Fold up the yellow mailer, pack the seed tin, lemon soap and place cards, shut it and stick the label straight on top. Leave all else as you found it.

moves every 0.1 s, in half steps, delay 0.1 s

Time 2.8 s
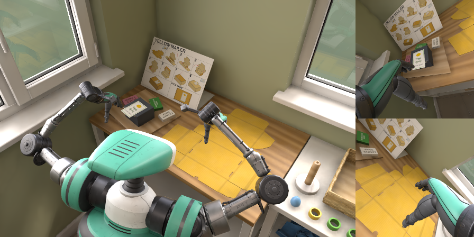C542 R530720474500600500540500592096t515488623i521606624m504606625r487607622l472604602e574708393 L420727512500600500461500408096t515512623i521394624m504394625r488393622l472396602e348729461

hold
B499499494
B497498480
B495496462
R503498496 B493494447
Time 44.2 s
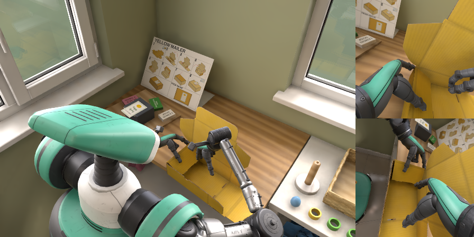C542 R524738445508597479460522589096t515488623i523604625m506606625r490540566l478539560e558705356 L503753474573560469468490406096t512514622i523397625m506394625r490460566l479461560e376713455

R496518536518448509500 Lt495493501i500496498
R491526543516448510500 Li500495498
R489544540515456512500 Lt495493502i500495498
R487570527514470513500 Lt496493502i500495498
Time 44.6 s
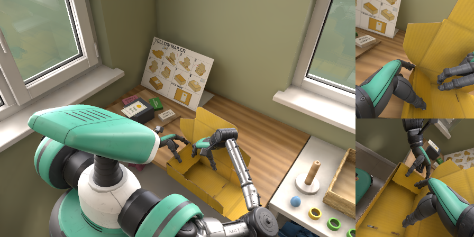C542 R522743453506600494429509570096t515488623i523604625m506606625r490540566l478539560e555708359 L503754474573560469468490406096t513513622i524395625m506394625r490460566l479461560e376713455

R490568512510484511500 L502502504494506501500i500495497e504480516
R495540503505494506500 L506494517481512503500i500498499
L512486532471516504500t496494501i500499500
L513482538466518504500i501500500
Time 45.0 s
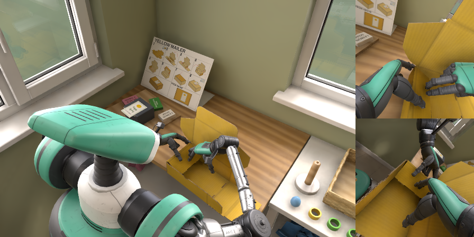C542 R520753456500600500422500562096t515488623i523604625m506606625r490540566l478539560e551713360 L504753476570559460463482409096t510508624i523395625m506394625r490460566l479461560e377709459

L509482538466520504500t504503500
L490488537474526498500t505506499e517494511
Rm500501500 L470496538484532490500t505505499e505518493
L451514523502530479500
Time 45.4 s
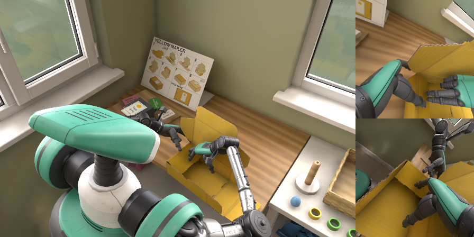C542 R521753456500600500422500562096t515488623i523604625m506606625r490540566l478539560e552713360 L504750483561549438450463421096t513510623i524394624m506394625r490460566l479461560e382703465

L441538494533520467500t501501500
L442558467549506468500
L464554451544496477500
R500504500 L489534452529494487500
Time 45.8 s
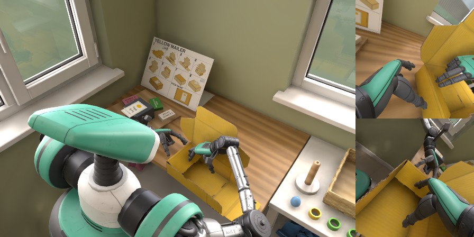C542 R520753456500600500422500562096t515488623i523604625m506606625r490540566l478539560e551713360 L493758481563550441436490423096t515512623i524394624m506394625r490460566l479461560e375709458

R497514504 L507518465
R491528505502502504500m501501501 L511506483
R481544503510504511500 L510500493500500500500
R476550501511506512500
